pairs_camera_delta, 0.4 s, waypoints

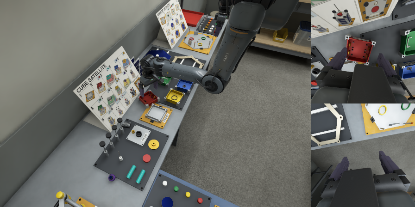R 444 -514 1288, -1 65 76, 43 -69 59, 94. L -41 -79 1103, -2 64 77, 77 -48 42, 94. Base. Camera 862, 0 -65 -76

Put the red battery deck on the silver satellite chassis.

R: position x=+0 y=+0 z=+0 | L: position x=-4 y=+27 z=+5 rotation rx=-1.7 ry=+3.5 rz=-0.7
